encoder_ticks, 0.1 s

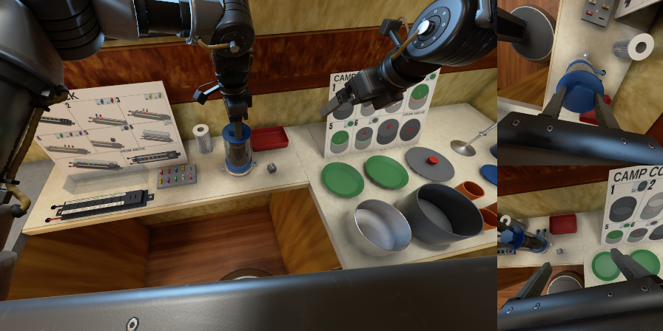R joints 127 50 -98 134 -78 5 -18, 478 -268 310, 45 12 -88, 26 -97 0, 110. L joints 114 -4 -113 79 -70 28 93, 544 -2 199, 0 -1 -100, 99 17 0, 51. Torso joints 787. Base. Head -5 54. Camera 123 -5 593, 58 -5 -81, -8 -100 0
3489,2616,936,3578,1156,2101,1839,110,3341,2000,760,2946,1257,2366,3107,51,787,0,0,2048,1996,2666

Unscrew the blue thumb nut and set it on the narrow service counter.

3489,2617,936,3578,1156,2101,1838,110,3340,1995,770,2937,1238,2364,3454,39,787,0,0,2048,1996,2666
